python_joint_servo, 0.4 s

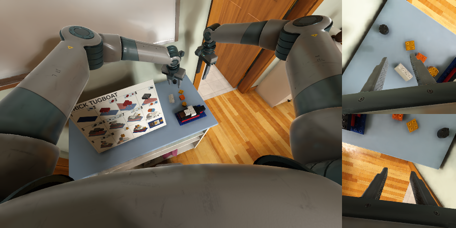R joints 89 30 -112 67 98 -69 -79, 735 -263 131, -1 0 -100, 91 42 0, 56. L joints 87 3 -113 75 80 -57 48, 690 -81 103, 23 -10 -97, -50 -86 -3, 56. Torso joints 772. Base. Head -5 61. Camera 123 -8 719, 48 -4 -87, -9 -100 0
right.servo_j([1.555, 0.516, -1.954, 1.178, 1.716, -1.205, -1.371])
right.gripper.move(0.056)
left.servo_j([1.512, 0.048, -1.977, 1.301, 1.398, -1.002, 0.830])
left.gripper.move(0.056)
torso.move(0.772)
base.move(0.000, 0.000, 0.000)
head.move(-0.086, 1.058)

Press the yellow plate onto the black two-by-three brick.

right.servo_j([1.501, 0.415, -1.967, 1.232, 1.654, -1.148, -1.568])
left.servo_j([1.655, 0.263, -1.956, 1.542, 1.534, -1.125, 0.677])
